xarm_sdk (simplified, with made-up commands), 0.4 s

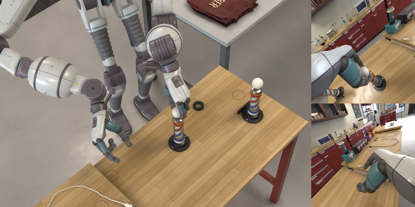R 741 -362 146, 68 36 -64, 47 -88 0, 38, tips 21 18 153, 21 98 155, 9 54 93. L 741 -113 213, 1 0 -100, -100 -3 -1, 25, tips 21 -26 153, 22 -87 155, 9 -55 79. Base. Camera 1676 -664 1565, -57 28 -77, 51 86 -6
right.set_servo_cartesian([740.7, -361.8, 145.6, 179.9, -50.3, 28.0])
right.set_gripper_position(268)
right.move_thumb(21.1, 17.8, 153.0)
right.move_index(21.2, 97.5, 154.9)
right.move_middle(8.8, 54.0, 92.7)
left.set_servo_cartesian([740.6, -112.6, 212.5, -179.7, -0.3, -88.3])
left.set_gripper_position(178)
left.move_thumb(21.3, -25.8, 153.0)
left.move_index(22.4, -87.0, 154.6)
left.move_middle(8.9, -55.4, 79.5)
base.move(0.0, 0.0, 0.0)

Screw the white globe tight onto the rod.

right.set_servo_cartesian([740.4, -361.9, 145.6, 180.0, -50.3, 28.0])
right.set_gripper_position(270)
right.move_thumb(21.1, 17.4, 153.1)
right.move_index(21.2, 97.7, 154.9)
right.move_middle(8.8, 54.0, 92.9)
left.set_servo_cartesian([740.1, -112.6, 213.1, -179.6, 0.1, -82.2])
left.set_gripper_position(199)
left.move_thumb(21.3, -25.5, 152.9)
left.move_index(22.4, -88.6, 154.6)
left.move_middle(8.9, -54.9, 86.4)
base.move(0.1, 0.0, 0.0)
